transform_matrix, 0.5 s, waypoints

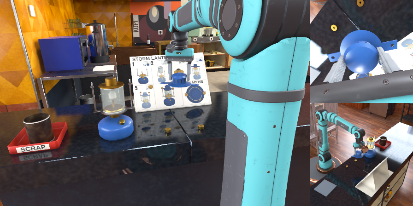R 591 -250 1007, 0 0 -100, 76 65 0, 67. Camera -83 282 1224, 80 -48 -36, -53 -85 -3
matrix: -0.648 0.762 0.000 0.591 0.762 0.648 -0.004 -0.250 -0.003 -0.003 -1.000 1.007; gripper: 0.067

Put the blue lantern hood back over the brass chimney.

matrix: -0.867 0.497 0.004 0.633 0.498 0.867 0.001 -0.053 -0.003 0.003 -1.000 1.094; gripper: 0.057
